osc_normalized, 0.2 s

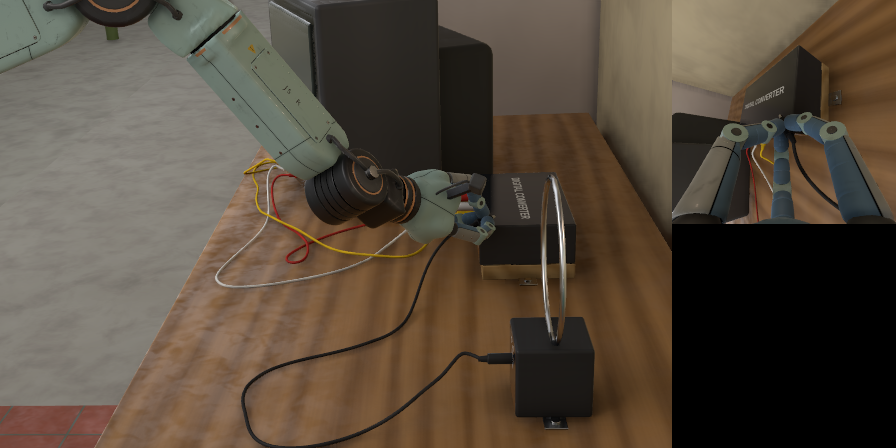R 691 -302 93, 91 4 -41, -41 -2 -91, 4, tips 0 -7 144, 11 2 145, -11 2 145. Base. Camera -199 -1199 569, 55 76 -35, 79 -60 -6

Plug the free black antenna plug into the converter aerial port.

[-0.009, 0.000, -0.013, 0.001, -0.125, -0.002, 1.00, 0.000, 0.000, 0.000, 0.000, 0.000, 0.000, 0.000, 0.000, 0.000, 0.000, 0.000, 0.000]
